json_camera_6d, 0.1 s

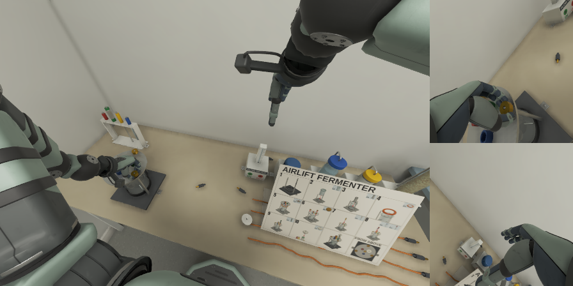R 134 -80 356, 0 68 73, 27 -70 66, 81, tips 13 -10 103, 18 89 104, 3 90 105, -11 90 102. L -315 119 604, 0 68 73, -25 71 -66, 20, tips 14 -23 104, 20 -56 105, 5 -56 104, -8 -34 54. Base. Camera 718, 0 -68 -73
{"right": {"position": [0.134, -0.080, 0.356], "rotation": [-0.962, -0.200, 0.188, 0.274, -0.702, 0.657], "gripper": 0.081, "thumb": [0.013, -0.010, 0.103], "index": [0.018, 0.089, 0.104], "middle": [0.003, 0.090, 0.105], "ring": [-0.011, 0.090, 0.102]}, "left": {"position": [-0.315, 0.119, 0.604], "rotation": [0.968, 0.185, -0.169, -0.251, 0.707, -0.661], "gripper": 0.020, "thumb": [0.014, -0.023, 0.104], "index": [0.020, -0.056, 0.105], "middle": [0.005, -0.056, 0.104], "ring": [-0.008, -0.034, 0.054]}, "base": [0.000, 0.000, 0.000]}

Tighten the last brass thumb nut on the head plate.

{"right": {"position": [0.133, -0.080, 0.356], "rotation": [-0.962, -0.200, 0.189, 0.275, -0.702, 0.657], "gripper": 0.081, "thumb": [0.013, -0.010, 0.103], "index": [0.018, 0.089, 0.104], "middle": [0.003, 0.090, 0.105], "ring": [-0.011, 0.090, 0.102]}, "left": {"position": [-0.316, 0.118, 0.605], "rotation": [0.776, 0.462, -0.429, -0.630, 0.567, -0.530], "gripper": 0.004, "thumb": [0.014, -0.037, 0.100], "index": [0.019, -0.049, 0.103], "middle": [0.005, -0.051, 0.102], "ring": [-0.008, -0.034, 0.052]}, "base": [0.000, 0.000, 0.000]}
